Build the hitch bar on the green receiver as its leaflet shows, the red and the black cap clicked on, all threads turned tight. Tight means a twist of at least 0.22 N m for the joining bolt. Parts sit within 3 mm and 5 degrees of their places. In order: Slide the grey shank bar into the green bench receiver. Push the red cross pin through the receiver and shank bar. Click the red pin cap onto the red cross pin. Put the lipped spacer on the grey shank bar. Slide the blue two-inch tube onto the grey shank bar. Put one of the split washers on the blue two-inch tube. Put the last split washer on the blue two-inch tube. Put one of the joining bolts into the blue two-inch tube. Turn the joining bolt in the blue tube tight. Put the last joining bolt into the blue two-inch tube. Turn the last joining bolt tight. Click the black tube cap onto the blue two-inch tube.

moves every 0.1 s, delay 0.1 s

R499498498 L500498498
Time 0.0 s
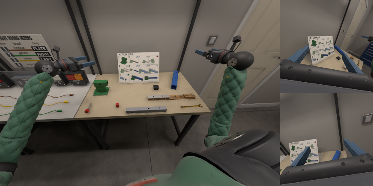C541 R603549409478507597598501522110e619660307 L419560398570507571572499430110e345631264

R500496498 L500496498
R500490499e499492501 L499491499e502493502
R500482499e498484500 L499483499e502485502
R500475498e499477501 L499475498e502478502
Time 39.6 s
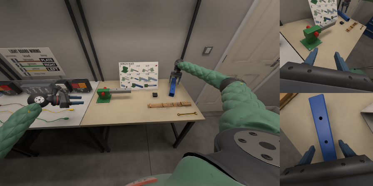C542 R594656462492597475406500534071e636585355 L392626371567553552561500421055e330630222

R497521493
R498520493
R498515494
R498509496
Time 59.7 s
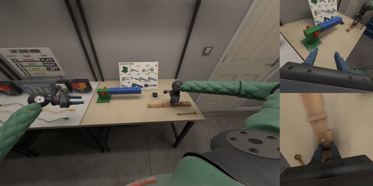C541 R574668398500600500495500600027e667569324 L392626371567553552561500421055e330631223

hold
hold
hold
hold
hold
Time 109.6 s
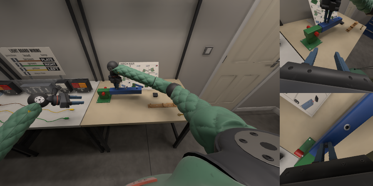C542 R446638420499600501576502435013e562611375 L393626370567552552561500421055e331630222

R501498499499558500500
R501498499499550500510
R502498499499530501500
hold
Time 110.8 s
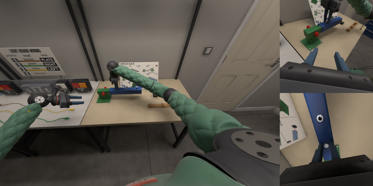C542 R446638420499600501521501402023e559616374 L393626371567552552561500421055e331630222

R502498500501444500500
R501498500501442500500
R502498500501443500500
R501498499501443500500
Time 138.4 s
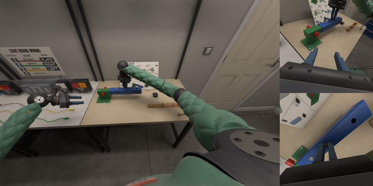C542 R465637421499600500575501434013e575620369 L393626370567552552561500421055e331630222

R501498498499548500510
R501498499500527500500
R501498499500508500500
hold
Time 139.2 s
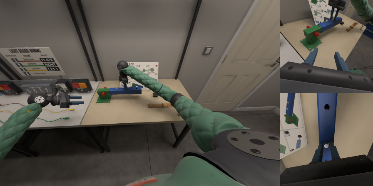C542 R465637421500600500529500404023e572625367 L393626371567552552561500421055e331630222

R501498499500476500500
R501498499500453500500
R502498500501443501500
R502499499500443501500
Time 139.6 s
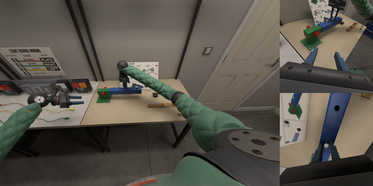C542 R465637421500600500567500426023e576619370 L393626371567552552561500421055e331630222

R502498499500442500500e504483508
R501498499501443500500
R501499499501443500500
R501498500500444500500
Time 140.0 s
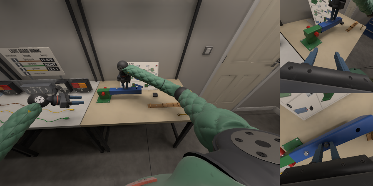C542 R465638421500600501600500502023e580611374 L393626371567552552561500421055e331630222

R501498499500442500500
R502498500500442501500
R501498500500443501500
R501499499500442500500e498490505
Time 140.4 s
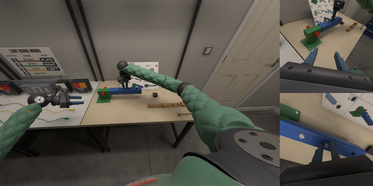C542 R465638421499600500564500577023e582603376 L393626371567552552561500421055e331630222

R501498499501443500500
R501499499500442500500
R501498499500444500500
R501498499500445501500
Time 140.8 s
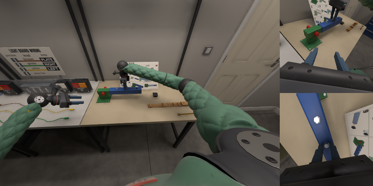C542 R465637421500600500484500599023e584597378 L392626371567552552561500421055e331630222

R502498500500445501500
R501498500500445500500
R501499499501444500500
R501498499501445500500
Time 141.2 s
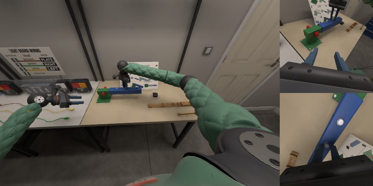C542 R465637421500600500417500556023e585592379 L392626371567553552561500421055e331630222

R502499499500445500500
R501498499500447500500
R501498500500446500500
R501499499500448500500
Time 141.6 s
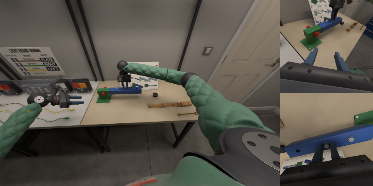C542 R465637421499600500402500479023e586588380 L392626371567552552561500421055e331630222

R501499499500453500500
R501498499500466500477
R501498500500483500500
hold
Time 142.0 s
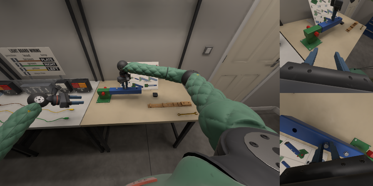C542 R465637421500600500431500428015e586585381 L392626371567552552561500421055e331630222

hold
hold
hold
R501499499500523501500
R501499499500546501500e494514498
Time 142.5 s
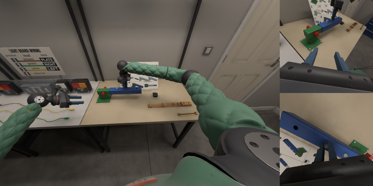C542 R465637421499600500423499436013e586586381 L392626371567553552561500421055e331630222

R501499499500554500500
R501499499500554500500
R501499499500554500500
R501499499500554500500
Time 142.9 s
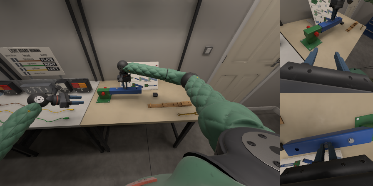C542 R465637421500600500401500512013e585590380 L393626371567552552561500421055e331630222

R501499499500555500500
R501499499500555501500
R501499499500556501500
R502499499500554500500
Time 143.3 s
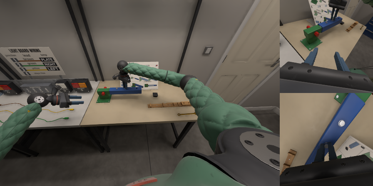C542 R465637421499600500440499580013e585595379 L393626371567552552561500421055e331630222

R502499499499555500500e491517496
R502499499499557500500
R502498499500558500500
R502498499500558500500
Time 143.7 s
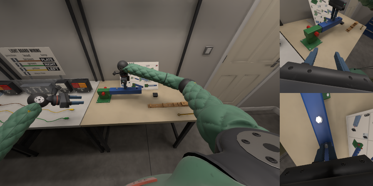C542 R465638421499600500518500598013e583601377 L393626370567552552561500421055e331630222

R502498499499558500500
R502498498499557500500
R502498498500558500500
R502498498499558500500e487520494
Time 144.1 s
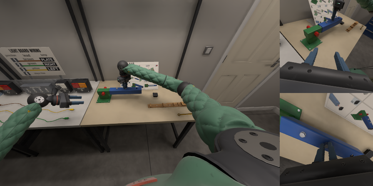C542 R465638421499600500586500551013e582606375 L393626370567552552561500421055e331630222

R502498498499558500500
R501498498499557500500
R501498498499557500500
R501498498499557500500
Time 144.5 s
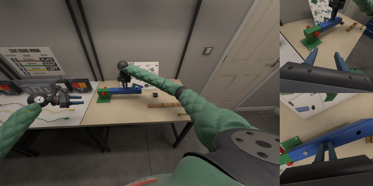C542 R465638421499600500595501468013e578614372 L393626370567552552561500421055e331630222

R501498498499558500500e483522491
R501498498499557500500
R501498498500559501500
R501498498500548501510
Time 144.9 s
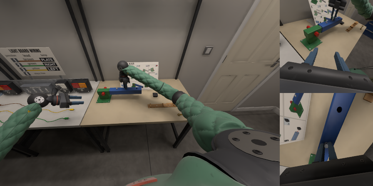C542 R465638421499600500537501407013e573624368 L393626370567552552561500421055e331630222

R501498499499526500500
hold
hold
hold
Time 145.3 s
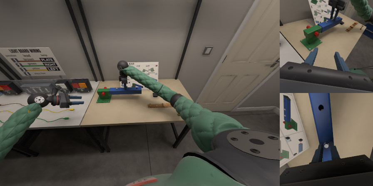C542 R465638421500600500515500401023e571626367 L393626371567552552561500421055e331630222

hold
R501499499
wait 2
R501499499501475500500
R501499499501451500500e507483510
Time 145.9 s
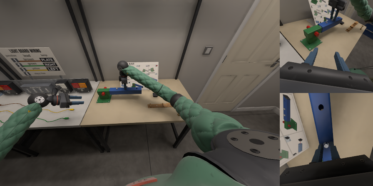C542 R465638421500600500529500404023e572624368 L393626371567552552561500421055e331630222

R502497500501442501500
R501498500500442501500
R501497500500442500500
R501499499500443500500
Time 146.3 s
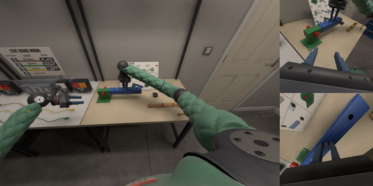C542 R465637421500600500592500460023e577615372 L393626371567553552561500421055e331630222

R502498499501443500500e503485506
R502498500501444501500
R501498499500442501500
R501499499500443500500
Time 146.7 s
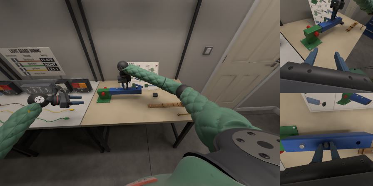C542 R465638421499600500591501542023e581608375 L393626371567552552561500421055e331630222

R501499500501443500500
R501498500500443500500
R501498499500442500500
R501498499500443501500
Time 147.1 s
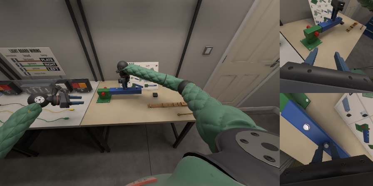C542 R465638421500600500528500596023e583601377 L392626371567552552561500421055e331630222

R502498499500443501500e498492504
R502498500501444500500
R501499499501444500500
R500498499500445500500
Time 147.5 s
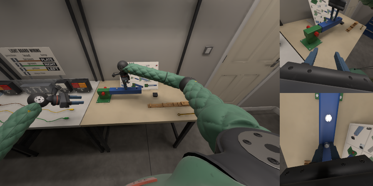C542 R465637421499600500447499585023e584595378 L392626371567552552561500421055e331630222

R501498499500445500500
R502498500500446500500
R501498500500446500500
R501499499500445500500
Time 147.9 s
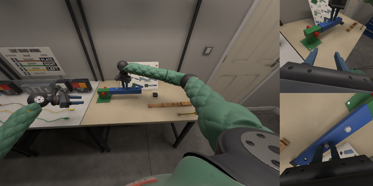C542 R465637421500600500402500520023e585590380 L392626371567552552561500421055e331630222

R501499499501445501500
R501498499501449501500
R502498499500455500477
R501498499500468500500
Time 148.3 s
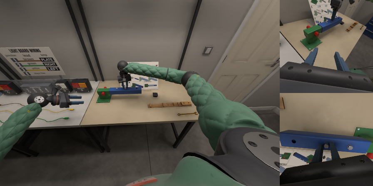C542 R465637421499600500415499448023e586586381 L392626371567552552561500421055e331630222

R501499500500486500500
hold
R501499499500500500500
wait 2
R501499499500523500500
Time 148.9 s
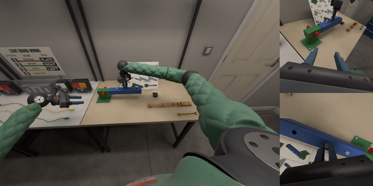C542 R465637421499600500422499437013e586586381 L392626371567553552561500421055e331630222

R501500499500545500500
R501500499500554500500
R501500499499556500500
R501499499499556500500e492516497
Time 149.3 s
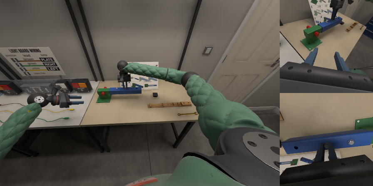C542 R465637421499600500400499506013e585589380 L392626371567552552561500421055e331630222

R501499499500554500500
R501499499500554500500
R501499499500555501500
R502499499500555501500
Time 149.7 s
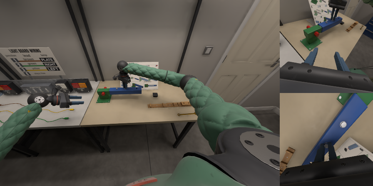C542 R465638421499600500436499576013e584595379 L393626371567552552561500421055e331630222

R502499499499555500500
R502499499499556500500
R502499499499556500500
R502499499500557500500
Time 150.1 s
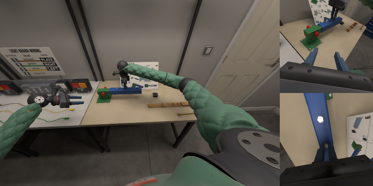C542 R465638421499600500512500599013e583599377 L393626371567552552561500421055e331630222

R502499499500558500500e490519495
R502499499499557500500
R502499498499557500500
R502499498499558500500
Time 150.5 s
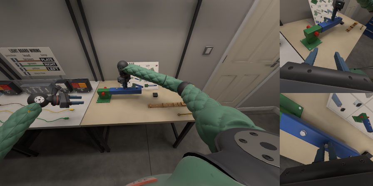C542 R465638421499600500583500555013e581606375 L393626370567552552561500421055e331630222

R502499498500557500500
R501499498500557500500
R501499498499557501500
R501499498499558501500e485523492
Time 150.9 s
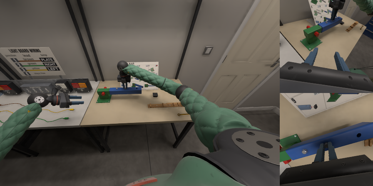C542 R465638421499600501597501475013e579613373 L393626370567552552561500421055e331630222

R501499498499558500500
R501499498499557500500
R501499498499557501500
R501499498499558501500
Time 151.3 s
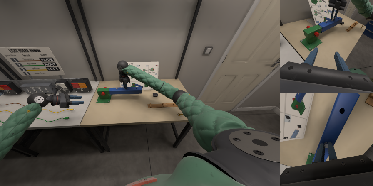C542 R465638421500600500543501410013e574622369 L393626371567552552561500421055e331630222

R501499499499548501510e481521490
R501499499499526500500
hold
hold
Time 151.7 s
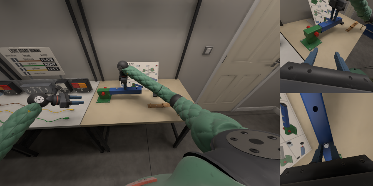C542 R465638421500600500500500400023e570627366 L393626371567552552561500421055e331630223

hold
hold
R501499499501475501500
R501499499501450501500
R502498500501441500500
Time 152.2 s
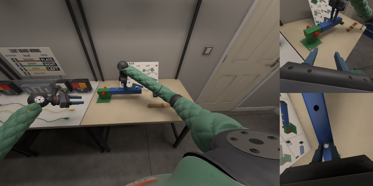C542 R465638421499600500525500403023e574623368 L393626371567552552561500421055e331630222

R501498500500442500500
R501498499500442500500
R501498499501442500500
R501498499501443501500e503485507
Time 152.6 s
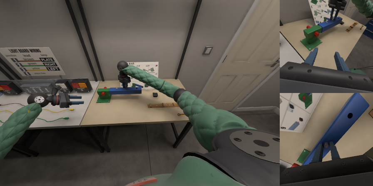C542 R465638421500600500590500456023e578614372 L393626371567552552561500421055e331630222

R502498500500442501500
R501499499500443500500
R501498499501444500500
R502498499501443500500
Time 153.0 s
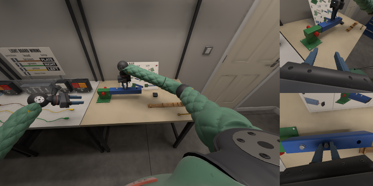C542 R465638421500600500592500539023e581606375 L392626371567552552561500421055e331630222

R501498500500443500500
R501499499500443500500
R501498499500443501500
R502498499500442500500e498492503
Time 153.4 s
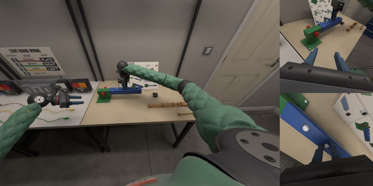C542 R465638421500600500531500595023e583599377 L392626371567552552561500421055e331630222

R501498500500444500500
R501499499500445500500
R501498500501445501500
R501498499501445501500
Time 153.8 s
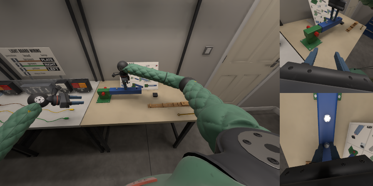C542 R465638421500600500451500587023e585595379 L392626371567552552561500421055e331630222

R501499499500446500500
R501498500500445500500
R501498500500446500500
R502499499501445500500
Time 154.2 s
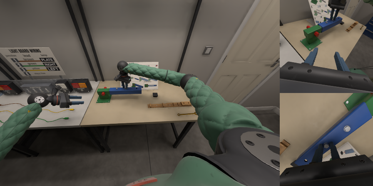C542 R465638421499600500403499524023e585590380 L392626371567552552561500421055e331630222

R502499499501449500500
R501498499500454500477
R501498499500469500500
R501498499500487500500
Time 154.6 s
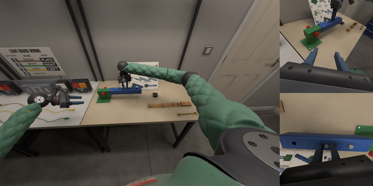C542 R465638421499600500411499455023e586587381 L392626371567552552561500421055e331630222

R501499499500497500500
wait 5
R500500499
hold
hold
R501500499500522500500
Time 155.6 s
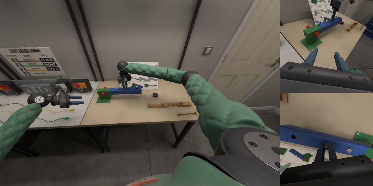C542 R465638421499600500414499450013e586587381 L392626371567553552561500421055e331630222

R501500499500545500500
R501500499499555500500
R500500499499556501500
R501500499500556501500
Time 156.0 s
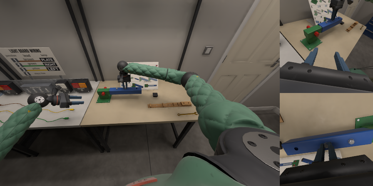C542 R465638421500600500400500510013e585590380 L392626371567552552561500421055e331630222

R501500499500554500500e492516497
R501500499499556500500
R501500499499557501500
R501500499500557501500
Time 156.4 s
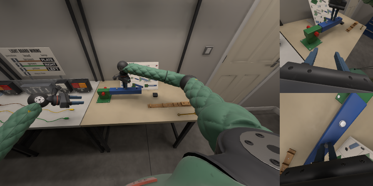C542 R465638421500600500438500579013e584595378 L392626371567552552561500421055e331630222

R501500499500558500500
R501500499499558500500
R501500499499559500500
R501500499500558500500
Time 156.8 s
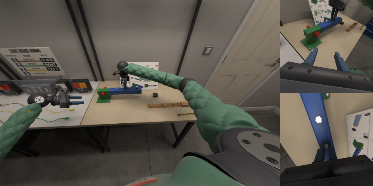C542 R465638421499600500519500598013e583600377 L393626371567552552561500421055e331630222

R501500499500558500500e490520495
R501500499499557501500
R501500498499557501500
R501500498499558500500
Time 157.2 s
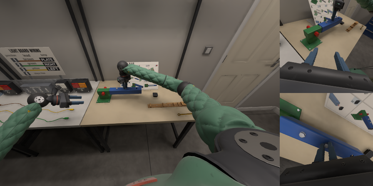C542 R465638421499600500586501551013e581607375 L393626371567552552561500421055e331630222

R501500498499558500500
R501500498500558500500
R501500498500558500500e485522492
R501500498499557501500
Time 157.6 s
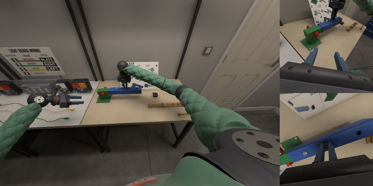C542 R465638421500600501595501469013e578614372 L393626371567552552561500421055e331630222

R500500498499559501500
R500500498499558501500
R500500499499552501500e489510496
R500500499499543501500e500492504
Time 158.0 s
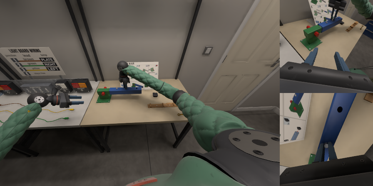C542 R465638421500600501539501408013e574621369 L392626371567553552561500421055e331630222

R501500499499534500500e502487507
R501500499500525500500
R501500499500516500500
hold
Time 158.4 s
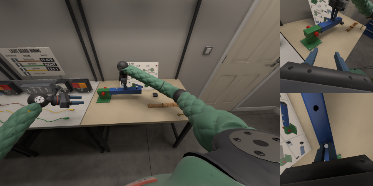C542 R465638421500600501497501400013e576619371 L392626371567553552561500421055e331630223

R501500499499503501500
R501500499500502501500
hold
R501499499500500500500
